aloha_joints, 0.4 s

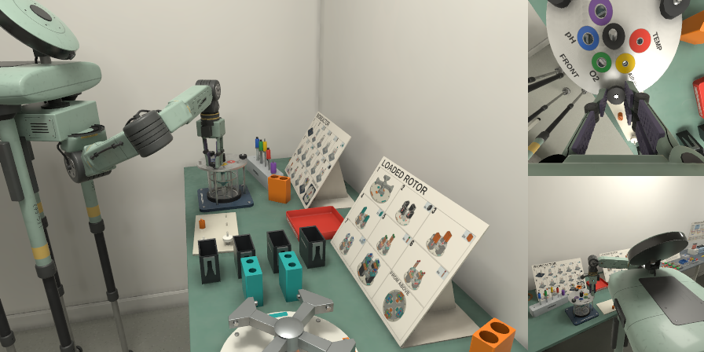R joints 33 111 -72 116 -63 95 4, 566 204 181, 0 1 -100, 99 -11 0, 27. Torso joints 618. Base. Camera 985 -1035 624, -18 91 -36, 98 18 -3
[0.577, 1.938, -1.258, 2.029, -1.100, 1.663, 0.069, 0.22, 0.618, 0.000, 0.000, 0.000]

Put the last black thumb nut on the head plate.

[0.581, 1.957, -1.269, 2.030, -1.095, 1.646, 1.014, 0.15, 0.617, 0.000, 0.000, 0.000]
